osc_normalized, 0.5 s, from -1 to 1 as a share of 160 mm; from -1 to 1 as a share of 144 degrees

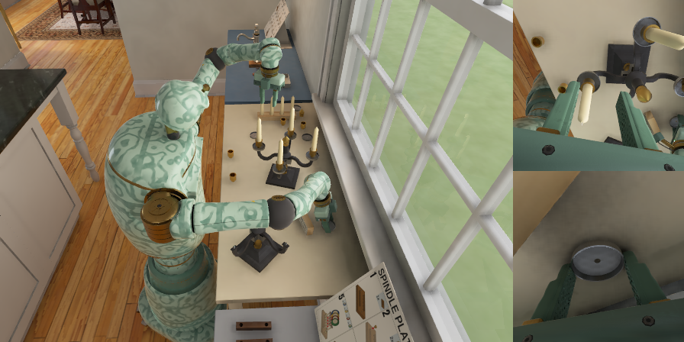R 626 -34 17, 32 -12 -94, 35 94 0, 54. L 411 342 334, 0 0 -100, 88 -48 0, 42. Base. Camera 308 -816 1023, 4 74 -68, 100 -5 0

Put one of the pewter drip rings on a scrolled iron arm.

[-0.108, -0.166, 0.340, 0.003, 0.006, -0.004, 0.20, 0.000, 0.000, 0.000, 0.000, 0.000, 0.000, 0.24, 0.000, 0.000, 0.000]
